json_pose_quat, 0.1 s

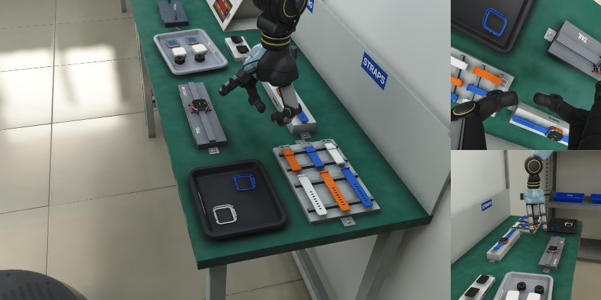R 754 -158 83, 0 -1 -100, -11 99 -1, 26, tips 0 -26 158, 30 124 157, 0 23 160, -30 125 157. Camera 183 -830 712, 43 63 -64, 84 -55 2
{"arm": {"position": [0.754, -0.158, 0.083], "rotation": [0.001, 0.055, -0.998, 0.003], "gripper": 0.026, "thumb": [0.000, -0.026, 0.158], "index": [0.030, 0.124, 0.157], "middle": [0.000, 0.023, 0.160], "ring": [-0.030, 0.125, 0.157]}}

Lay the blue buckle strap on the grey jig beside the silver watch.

{"arm": {"position": [0.765, -0.187, 0.083], "rotation": [0.001, 0.210, -0.978, 0.003], "index": [0.030, 0.124, 0.158], "middle": [0.000, 0.024, 0.160], "ring": [-0.030, 0.124, 0.156]}}
